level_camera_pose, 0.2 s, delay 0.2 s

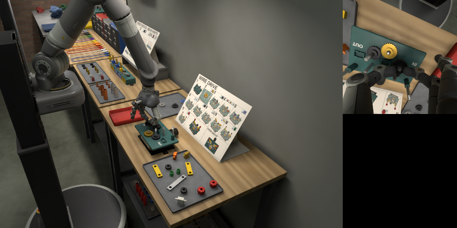R -107 751 1162, -2 100 1, -71 -2 70, 15, tips 0 -20 158, 30 95 176, 0 18 161, -30 96 176. Base. Camera 863, 0 52 85, 100 -1 0
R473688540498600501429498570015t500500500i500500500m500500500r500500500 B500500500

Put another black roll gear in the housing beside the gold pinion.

R473696540499600501429498570000t500510494m500484491
